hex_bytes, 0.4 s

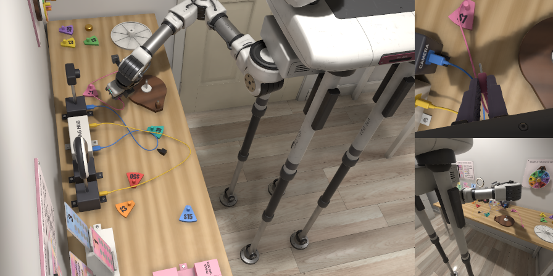R -182 1308 1155, -26 92 28, 71 -1 70, 11. Camera 1408, 9 79 60, 99 -11 0

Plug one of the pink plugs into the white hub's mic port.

5E04FB72EA0D80B2ECFFF
